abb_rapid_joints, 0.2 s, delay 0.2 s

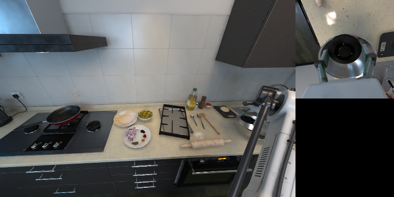R joints 47 58 106 0 90 43, 631 -638 174, 0 0 -100, 100 1 0, 94. Torso joints 428. Base. Camera 69 196 726, 86 -3 -51, -4 -100 0
MoveAbsJ [46.7,58.2,106.0,0.1,90.0,42.6], vmax, fine, tool0;
g_MoveTo 94.4;
Set_torso [428.3];
Set_base [0.0,0.0,0.0];

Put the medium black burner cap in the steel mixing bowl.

MoveAbsJ [46.7,57.9,106.1,0.1,89.9,42.6], vmax, fine, tool0;
g_MoveTo 85.0;
Set_base [0.6,-57.5,0.0];
